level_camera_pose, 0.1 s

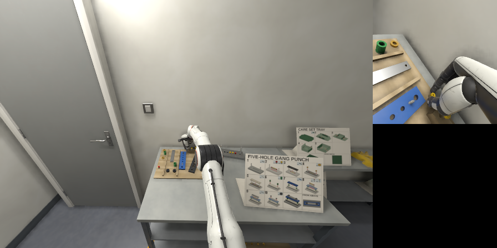R 2 724 899, 7 100 2, -38 0 93, 0, tips 21 52 176, 24 83 178, 8 62 95, -14 58 85, -30 58 76. Base. Camera 756, 0 46 89, 100 0 0
R500681475507600502462500593000t500500500i500500500m500500500r500500500l500500500 B500500500

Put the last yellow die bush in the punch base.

R500679475t500505498i501495499m501500497r500501498l500500499
